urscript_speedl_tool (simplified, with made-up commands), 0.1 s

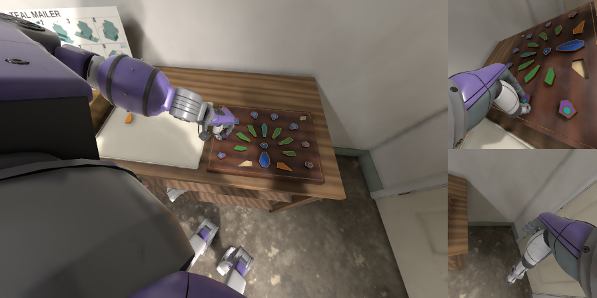R 477 176 -31, 0 100 0, 73 -1 68, 96, tips 15 -12 123, 21 106 124, 4 106 125, -13 107 122. L 1 471 315, 0 100 0, -84 0 -55, 10, tips 16 -28 124, 16 -60 126, 7 -45 63, -10 -43 56. Base. Head 37 62. Camera 517, 0 88 47, 100 0 0

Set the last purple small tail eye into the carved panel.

right: speedl(in_tool([0.000, 0.000, 0.000, 0.00, 0.00, 0.00]), a=5)
right: rq_move(0)
right: set_thumb([0.000, 0.000, 0.000])
right: set_index([0.000, 0.000, 0.000])
right: set_middle([0.000, 0.000, 0.000])
right: set_ring([0.000, 0.000, 0.000])
left: speedl(in_tool([-0.001, 0.000, -0.005, 0.00, 0.00, 0.00]), a=5)
left: rq_move(227)
left: set_thumb([0.000, 0.000, 0.000])
left: set_index([0.000, 0.000, 0.000])
left: set_middle([0.000, 0.000, 0.000])
left: set_ring([0.000, 0.000, 0.000])
set_base([0.000, 0.000, 0.00])
set_head([0.00, 0.00])
